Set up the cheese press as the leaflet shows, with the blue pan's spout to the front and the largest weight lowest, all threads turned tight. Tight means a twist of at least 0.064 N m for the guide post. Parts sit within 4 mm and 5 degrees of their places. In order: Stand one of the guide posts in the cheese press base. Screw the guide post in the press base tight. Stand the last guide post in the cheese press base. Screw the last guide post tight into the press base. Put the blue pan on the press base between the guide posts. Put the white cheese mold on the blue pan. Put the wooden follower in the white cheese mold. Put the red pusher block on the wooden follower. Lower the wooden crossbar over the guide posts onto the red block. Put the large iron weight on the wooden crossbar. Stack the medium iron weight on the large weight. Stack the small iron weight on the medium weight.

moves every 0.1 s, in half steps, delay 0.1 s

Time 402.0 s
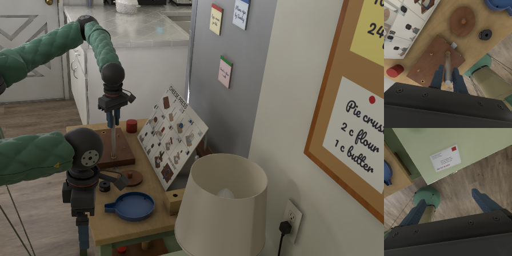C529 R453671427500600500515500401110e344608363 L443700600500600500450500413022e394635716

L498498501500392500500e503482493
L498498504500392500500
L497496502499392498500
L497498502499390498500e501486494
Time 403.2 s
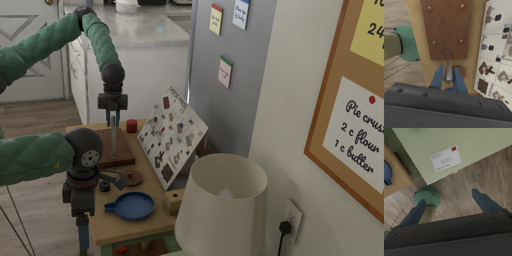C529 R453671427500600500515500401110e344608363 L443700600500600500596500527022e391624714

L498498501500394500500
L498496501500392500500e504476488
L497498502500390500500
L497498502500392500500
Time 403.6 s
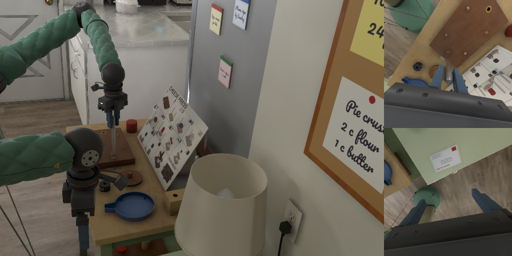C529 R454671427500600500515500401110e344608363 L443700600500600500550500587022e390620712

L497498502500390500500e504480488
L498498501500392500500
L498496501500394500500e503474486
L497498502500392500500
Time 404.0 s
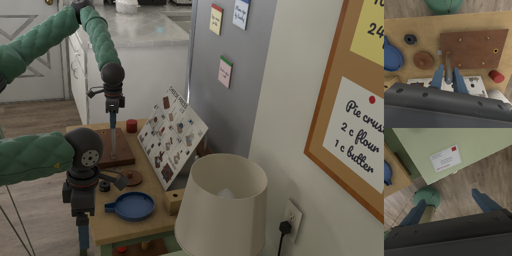C529 R453671427500600500515500401110e344608363 L443700600500600500472500596022e390615711

L497496502502392499500e503474486
L498498501500390500500
L498498501500394500500e503474483
L497498502500392500500
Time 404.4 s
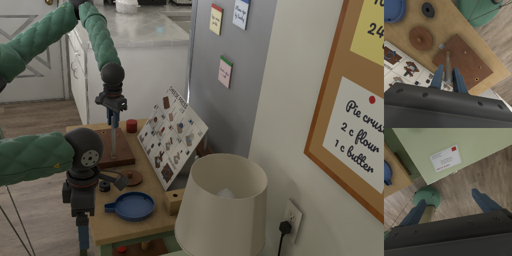C529 R453671427500600500515500401110e344608363 L443700600500600500412500548022e389610709

L497498502500392500500e502470482
L498498501500400500500
L498496501500436500500
L497498502500474500500
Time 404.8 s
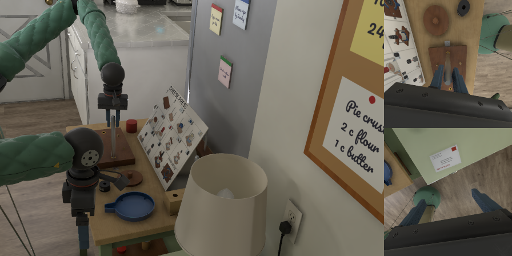C529 R453671427500600500515500401110e344608363 L443700600500600500401500484022e388604706

hold
L497498502500500500488
hold
hold
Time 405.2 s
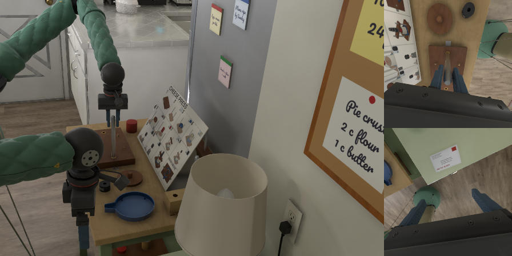C529 R454671427500600500515500401110e344608363 L443700600500600500402500482016e388604706

hold
L498498501500508500500
L498498501500544500494
L497498502500584500500e511524505
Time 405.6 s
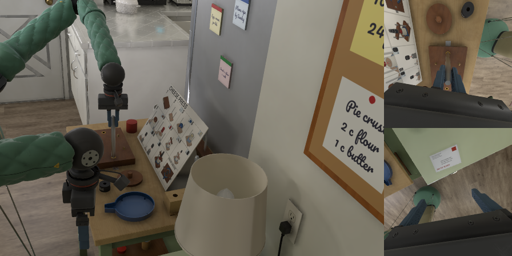C529 R453671427500600500515500401110e344608363 L443700600500600500400500495016e388605707

L498498501500604500500
L498498501500606500500e513530508
L498498501498610501500
L498498501500610500500e513530508
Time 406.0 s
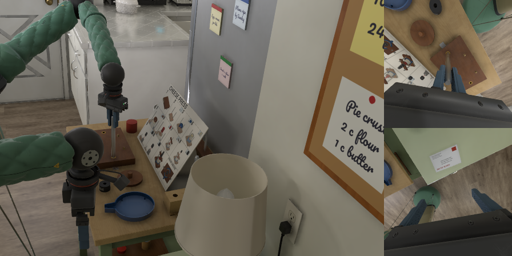C529 R453671427500600500515500401110e344608363 L443700600500600501425500566016e389611709

L498498501498608501500e511526505
L498498501498606501500
L500498500500608500500e512526504
L500498500498610501500
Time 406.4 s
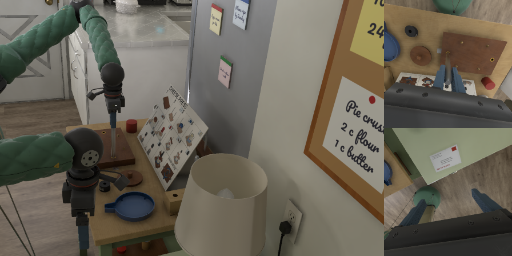C529 R453671427500600500515500401110e344609363 L442700600500600500493500600016e390616711

L499498498500610500500e512524504
L499498498500608500500
L499498498500608500500e511522502
L499498498500608500500
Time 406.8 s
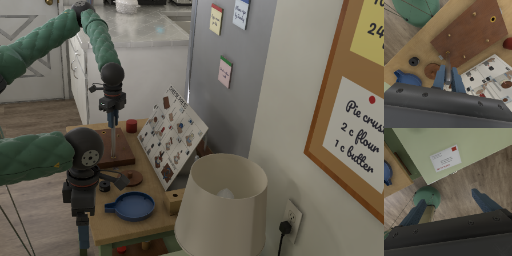C529 R454671427500600500515500401110e344609363 L443700600500600500566500575016e391621713

L499498498500610500500e511522502
L499498498500610500500
L499498498500610500500e512520499
L498498497500606500500
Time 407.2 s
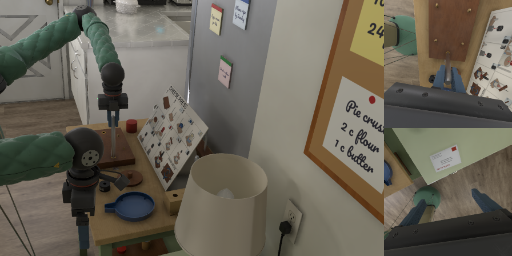C529 R454671427500600500515500401110e344608363 L443700601500600500600500505016e392626714

L498498497500608500500e512520499
L498498497500610500500
L496498498500608500500e511518498
L496498498500606500500
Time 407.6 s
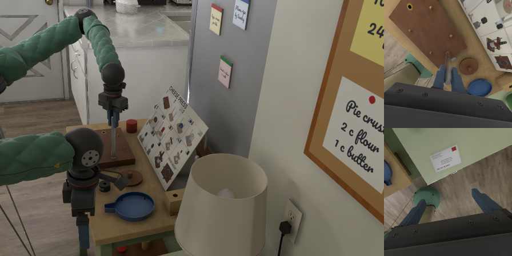C529 R454671427500600500515500401110e344608363 L443700601500600500575500433016e392630715

L496498498500608500500e509518499
L496498498500608500500
L496498498500608500500e511518498
L496498498500608500500
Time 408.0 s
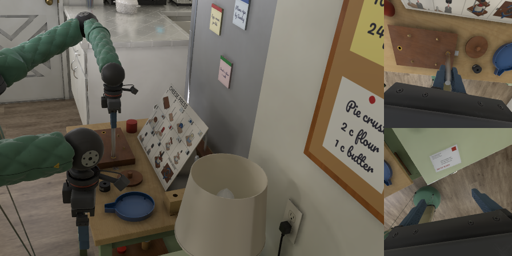C529 R454671427500600500515500401110e344608363 L443700600500600500505500400016e393633715

L494498499500608500500e509518499
L496498501500610500500
L496498501500608500500e507518500
L496498501500598500500
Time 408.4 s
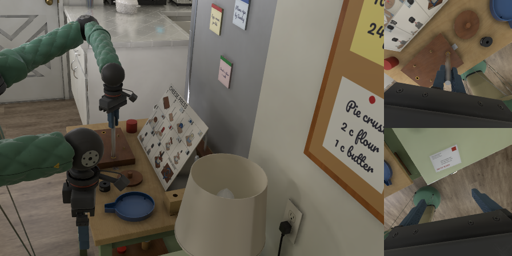C529 R454672427500600500515500401110e344608363 L443700600500600500433500426016e394637716

L496498501500566500500
L496498501500524500500
hold
hold
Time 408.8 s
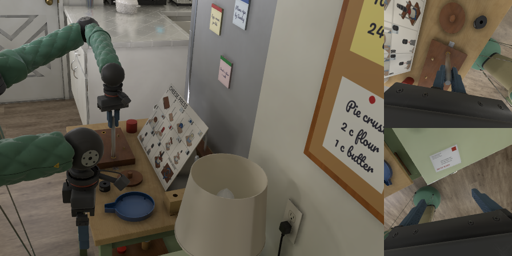C529 R454671427500600500515500401110e344608363 L443700600500600500414500449016e394638716

L496498501500498500510
L496498501500498500507
hold
L498498501500500500500
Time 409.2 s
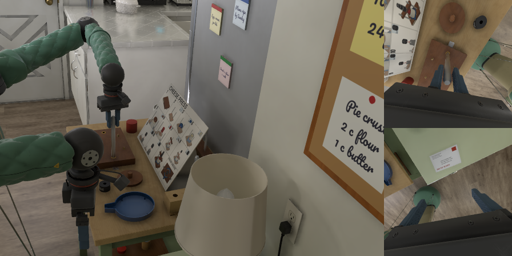C529 R453671427500600500515500401110e344608363 L443700600500600500415500448023e394638716

L499498503500494500500
L499498503500456500500e504490495
L497498502500416500500
L496496501500396500500e502486496
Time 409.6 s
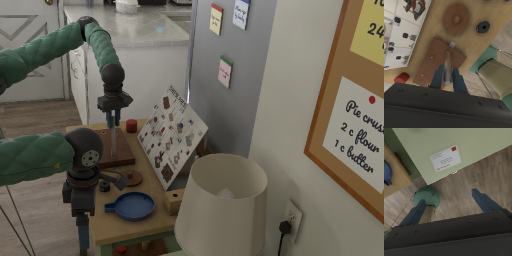C529 R454671427500600500515500401110e344608363 L443700600500600500433500425023e394637716

L497498502500390500500
L498496501500392500500e502484496
L498498501500392500500
L498498501500392500500e503482493
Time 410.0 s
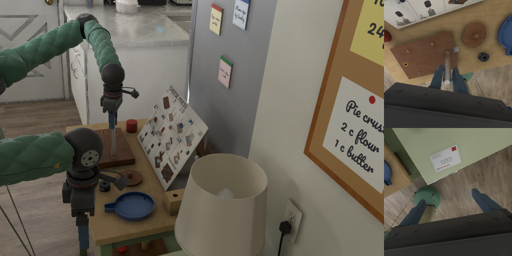C529 R453671427500600500515500401110e344608363 L443700600499600500507500400023e393633715

L498498501499392498500
L498496501499392498500e499482496
L497498502500394500500
L497498502500392500500e503482491
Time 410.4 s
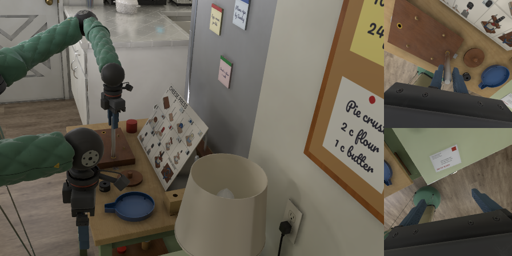C529 R453671427500600500515500401110e344608363 L443700600500600500576500435023e392629715

L497498502500394500500
L498496501500392500500e503484493
L498498501500392500500
L498498501500392500500e503480491
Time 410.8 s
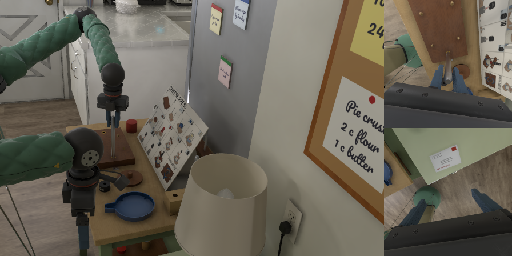C529 R453671427500600500515500401110e344608363 L443700600500600500600500507023e392626714

L497498502500392500500
L497496502500392500500e502480492
L497496502502392499500
L498498501502392499500e505480489
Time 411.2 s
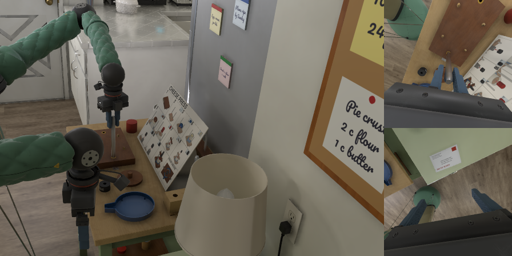C529 R453671427500600500515500401110e344608363 L443700600500600500566500575023e391621713

L498498501500390500500
L498496501499394498500e500478490
L497498502500394500500
L497498502500394500500e503476486
